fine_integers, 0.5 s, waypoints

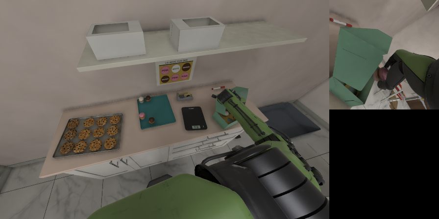R 366 -613 181, -29 -29 -91, 25 -94 22, 24, tips 15 19 124, 16 73 125, 6 44 71, -10 40 63. Base. Camera 120 -26 765, 56 -20 -80, -34 -94 0
36618,-61264,18130,28237,3074,-4689,2387,1477,1931,12405,1565,7275,12473,629,4361,7061,-989,4032,6299,0,0,0

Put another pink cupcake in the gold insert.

36626,-63802,13437,28448,3635,-4126,2009,1531,2260,12389,1589,7033,12438,624,4361,7134,-991,4033,6289,2,0,-9
